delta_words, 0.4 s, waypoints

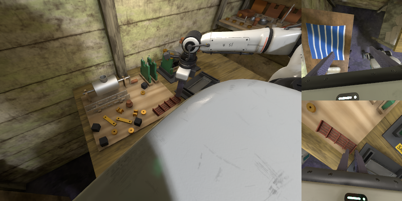R 145 463 439, 0 100 1, 42 -1 91, 20. L -561 234 -88, 0 100 0, 69 0 72, 128. Base. Head -46 50. Camera 529, 0 77 64, 100 0 0

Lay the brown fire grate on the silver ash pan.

R left 53 down 6 near 37 cw 25 L right 0 B500500500
